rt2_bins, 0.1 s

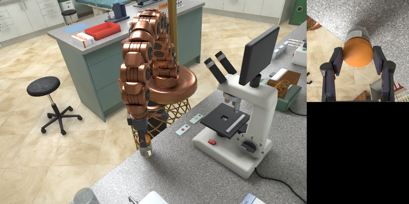R 369 -452 89, 0 0 -100, 70 -71 0, 52. Camera 857 -768 717, -62 49 -61, 68 73 -10

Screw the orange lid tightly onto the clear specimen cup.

0 128 127 129 128 128 86 141
